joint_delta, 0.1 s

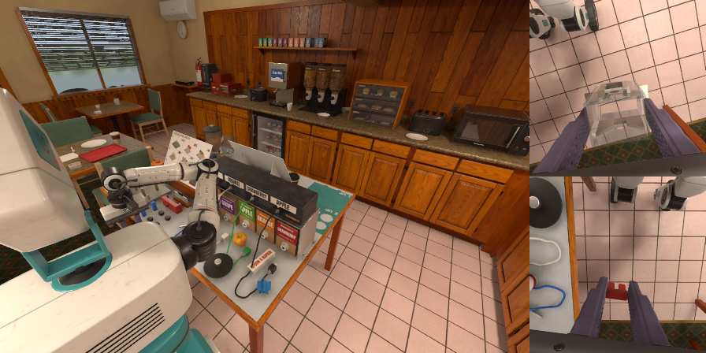R joints 101 39 -78 120 -73 101 -96, 350 -132 276, 0 0 -100, 1 100 0, 29. L joints 137 72 -120 121 -70 97 -134, 354 327 276, 0 0 -100, 1 100 0, 71. Torso joints 393. Base. Camera -393 -63 900, 61 -60 -52, -70 -72 1

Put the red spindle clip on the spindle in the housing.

R501500500502500500502471 L502504501503500502500490 B509500489
